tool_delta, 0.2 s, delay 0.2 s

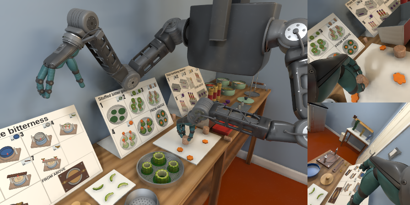R -278 203 574, 0 100 0, -63 0 -77, 96, tips 15 -12 123, 21 106 124, 4 106 125, -13 107 122. L 158 530 804, 1 100 0, 54 -1 -84, 26, tips 15 -25 124, 24 -66 125, 6 -66 125, -10 -40 58. Camera 1427, 0 40 92, 100 0 0

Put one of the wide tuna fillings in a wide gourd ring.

R500500500t500500500i500500500r500500500 L435535472500500500485t501487497i499507498m500506498r500499498
